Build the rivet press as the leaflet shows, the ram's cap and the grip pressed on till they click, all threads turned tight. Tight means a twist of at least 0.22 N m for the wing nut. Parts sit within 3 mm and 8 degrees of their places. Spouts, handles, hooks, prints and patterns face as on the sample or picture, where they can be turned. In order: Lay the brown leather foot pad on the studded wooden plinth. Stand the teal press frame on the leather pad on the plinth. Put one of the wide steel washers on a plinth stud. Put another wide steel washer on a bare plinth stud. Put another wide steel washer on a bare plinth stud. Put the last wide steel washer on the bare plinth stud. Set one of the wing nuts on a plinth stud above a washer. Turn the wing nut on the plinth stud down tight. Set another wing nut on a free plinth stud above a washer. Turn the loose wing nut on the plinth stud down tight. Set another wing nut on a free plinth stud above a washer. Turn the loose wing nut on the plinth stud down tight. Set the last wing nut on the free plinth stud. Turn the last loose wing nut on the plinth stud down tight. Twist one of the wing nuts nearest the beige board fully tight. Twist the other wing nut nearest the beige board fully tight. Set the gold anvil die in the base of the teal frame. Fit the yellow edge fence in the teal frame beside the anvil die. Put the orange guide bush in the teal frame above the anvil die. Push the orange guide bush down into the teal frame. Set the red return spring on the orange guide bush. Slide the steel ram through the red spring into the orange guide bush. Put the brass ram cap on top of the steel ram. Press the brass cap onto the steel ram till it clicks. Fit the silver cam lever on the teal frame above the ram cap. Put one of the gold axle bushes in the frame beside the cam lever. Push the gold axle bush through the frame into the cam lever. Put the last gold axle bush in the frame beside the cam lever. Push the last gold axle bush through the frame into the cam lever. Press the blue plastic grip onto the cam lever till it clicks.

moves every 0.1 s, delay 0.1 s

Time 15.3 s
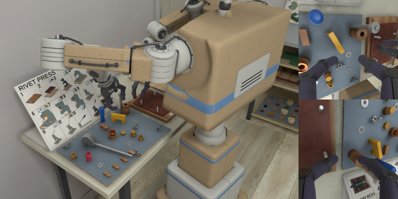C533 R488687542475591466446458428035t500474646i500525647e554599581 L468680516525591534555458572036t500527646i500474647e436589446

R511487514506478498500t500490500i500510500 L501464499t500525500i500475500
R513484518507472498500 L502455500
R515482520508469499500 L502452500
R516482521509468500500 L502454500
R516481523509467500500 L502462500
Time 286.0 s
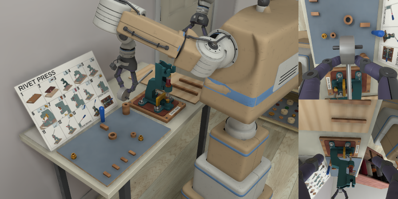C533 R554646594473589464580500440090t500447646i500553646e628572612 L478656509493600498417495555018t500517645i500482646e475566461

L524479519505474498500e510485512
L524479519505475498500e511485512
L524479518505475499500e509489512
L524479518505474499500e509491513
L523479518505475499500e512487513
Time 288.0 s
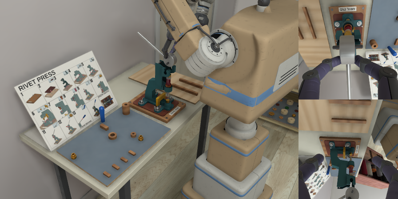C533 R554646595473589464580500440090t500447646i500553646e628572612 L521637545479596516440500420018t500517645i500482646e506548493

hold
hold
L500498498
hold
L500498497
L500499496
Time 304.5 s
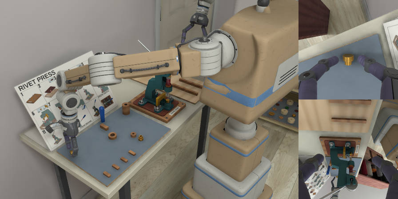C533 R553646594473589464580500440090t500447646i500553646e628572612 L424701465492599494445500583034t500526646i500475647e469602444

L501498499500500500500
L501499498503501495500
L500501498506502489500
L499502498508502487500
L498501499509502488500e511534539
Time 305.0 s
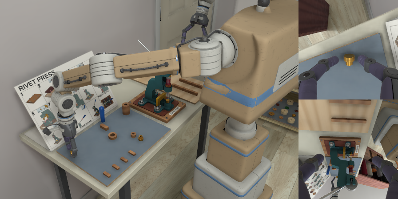C533 R554645594473589464580500440090t500447646i500553646e628572612 L424702465500600499446501584034t500526646i500475647e470604448

L499500501507502492500
L502502501503502495500
L504503499
L504501499
hold
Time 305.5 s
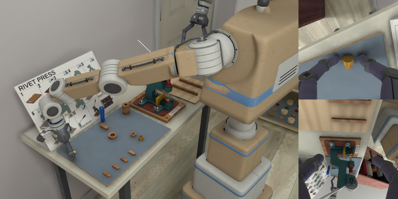C533 R553645594473589464580500440090t500447646i500553646e628572612 L423704465514599507449501586034t500526646i500475647e473616458

hold
Lt500495500i500505500
hold
hold
Lt500495500i500505500
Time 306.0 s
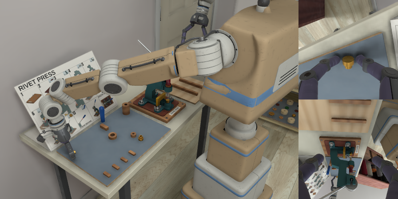C533 R553646594473589464580500440090t500447646i500553646e628572612 L423704465514599508448501586027t500522646i500478647e473616458

Li500505500
Lt500495500i500505500
Lt500495500i500505500
Lt500499500i500501500
Lt500497498i500508497
Lt500492496i500514494
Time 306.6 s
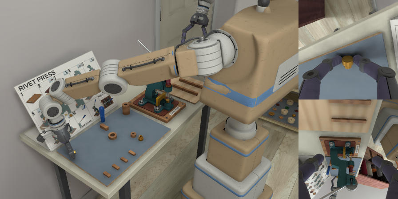C533 R554646594473589464580500440090t500447646i500553646e628572612 L423704465514599508448500586019t500517646i500481647e473616458

Lt500488495i500519492
Li500517494
Li500516494
hold
hold
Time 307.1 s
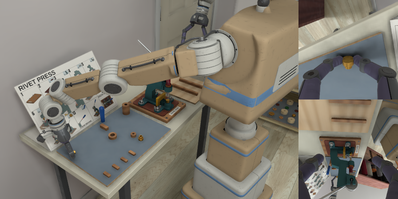C533 R553646594473589464580500440090t500447646i500553646e628572612 L423705465513599508448500586016t500516645i500484646e473616458

hold
L505489501
L509481504500499501500
L521479511500497500500e489466485
L533479518499496499500e489463465
L540474525499497499500
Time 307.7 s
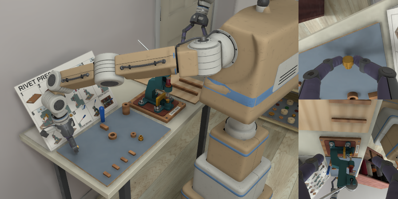C533 R553646594473589464580500440090t500447646i500553646e628572612 L428699468513599508446500584016t500516645i500484646e471607455

L545470529500496500500
L546470531500495501500
L547471532500494500500
L547472533500494499500
L547472532500494499500e499486506
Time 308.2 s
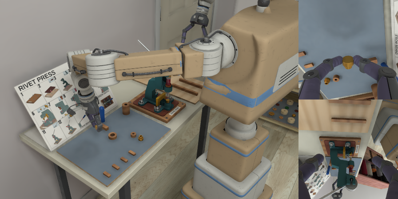C533 R554646594473589464580500440090t500447646i500553646e628572612 L450685484510599509439499579016t500516645i500484646e469596436

Re498501500 L547473531500494499500e498479515
L547473531499494499500e498476521
L548472532499494499500e499477526
L547473531499494499500e501477530
L546473531500494499500e503477532
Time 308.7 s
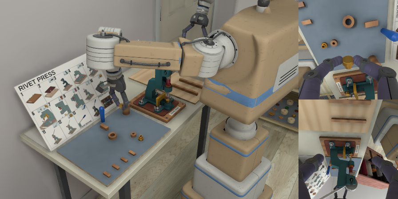C533 R554646594473589464580500440090t500447646i500553646e628572612 L473671501509599509431499572016t500516645i500484646e469586443

L547472531500494499500e506477537
L547472531499495499500e509476540
L546473531499495500500e513475542
L545474530500494500500t500491497i500514495
L544474530500494500500t500494498i500509497
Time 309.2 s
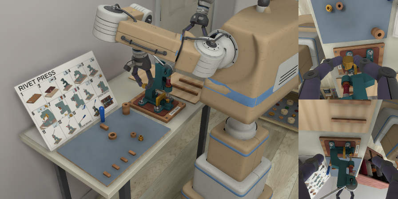C533 R554646595473589464580500440090t500447646i500553646e628572612 L497657518507599509424499565016t500516645i500484646e473573462

L538482526500495499500t500495499i500507498
L529493521500497499500t500495498i500506498
L520503516
L513509512500499500500
L507507506
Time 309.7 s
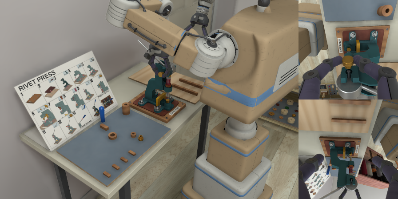C533 R554646595473589464580500440090t500447646i500553646e628572612 L513653531507599509420500560017t500516646i500483646e481568479

L503503502t500496499
hold
hold
hold
hold
hold
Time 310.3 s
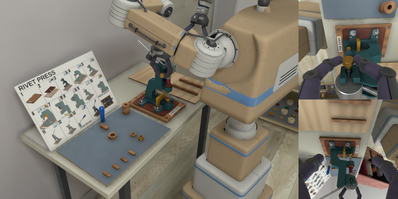C533 R554646595473589464580500440090t500447646i500553646e628572612 L514654532507599509420500559017t500517646i500483646e482570482

L500499498
hold
L500499498
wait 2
L501498500502500498500t500494498i500509497
L502498501504500497500t500489496i500516494
L502499501505501497500t500487494i500519492
L503499502504501497500t500486494i500520492
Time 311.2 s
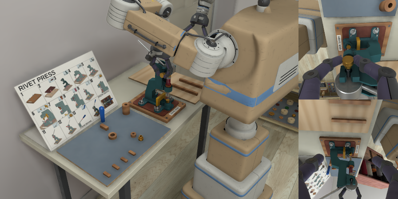C533 R554646595473589464580500440090t500447646i500553646e628572612 L514654532509599512420500559016t500516646i500483646e481570480

L503499503503500498500
L504498504
L505498503
L505498503
L503499502
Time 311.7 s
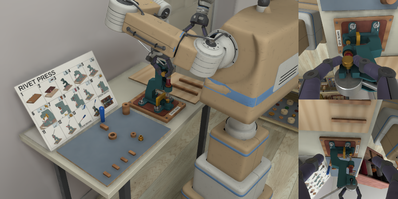C533 R554646595473589464580500440090t500447646i500553646e628572612 L516654535511598516420500560016t500515645i500483646e480572480

Lt500486494i500522491
Lt500483492i500526488
Lt500480491i500530485
Lt500476488i500535481
L501499499t500474486i500538477
Lt500472485i500540476
hold
Lt500475487i500536479
Lt500473485i500540476
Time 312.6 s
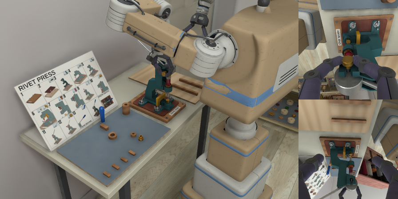C533 R554646595473589464580500440090t500447646i500553646e628572612 L516654535511598516420500560014t500515645i500484646e480572480

hold
Lt500479490i500532484
Lt500493497i500512496
Lt500501500i500499500
Lt500503500i500497500
Lt500504500i500496500
hold
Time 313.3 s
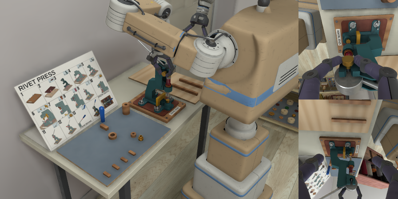C533 R554646595473589464580500440090t500447646i500553646e628572612 L516654535511598516420500560020t500518645i500481647e480572480

L500499498
Lt500502500i500499500
Li500499500
hold
Lt500501501
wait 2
L499499497497500502500
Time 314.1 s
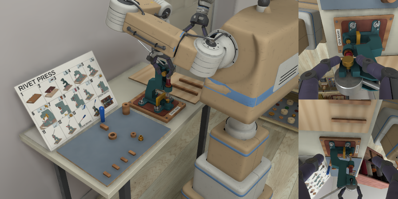C533 R554646595473589464580500440090t500447646i500553646e628572612 L516654535511598516420500560027t500522646i500479647e480572480

L497499494494500504500
L497499494493500505500e512488512
L497499494494500505500e512487511
L498498496496500503500
L500498497
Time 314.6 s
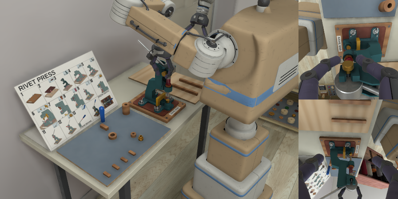C533 R554646595473589464580500440090t500447646i500553646e628572612 L514654533505600507420500560027t500522646i500478647e484568484

hold
hold
Lt500494500i500505500
hold
Lt500494500i500505500
Lt500494500i500505500
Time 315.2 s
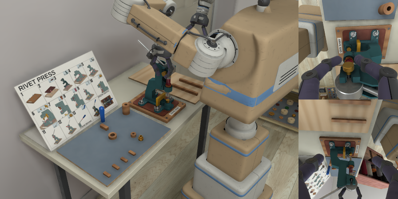C533 R554646595473589464580500440090t500447646i500553646e628572612 L514654533505600505420501560020t500518646i500481647e485567485

Lt500494500i500505500
Lt500494500i500505500
Lt500494500i500505500
Lt500494500i500505500
Li500505500
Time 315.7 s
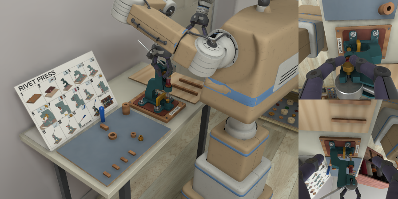C533 R554646595473589464580500440090t500447646i500553646e628572612 L514654533505600505420501560004t500509646i500488647e485567485

Li500505500
Lt500498499i500502499
Lt500490495i500514493
Lt500486493i500519490
Lt500494497i500509496
Lt500497499i500505498
L501499499t500498499i500504499
L502499501500499501500i500504498
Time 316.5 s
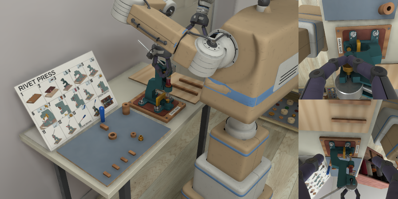C533 R554646595473589464580500440090t500447646i500553646e628572612 L514654533505600505420501560000t500505646i500492646e485567485

L504499503
L504499503
L505499504t500492496i500512495
L505499504t500481488i500528483
L505499504t500471480i500541469
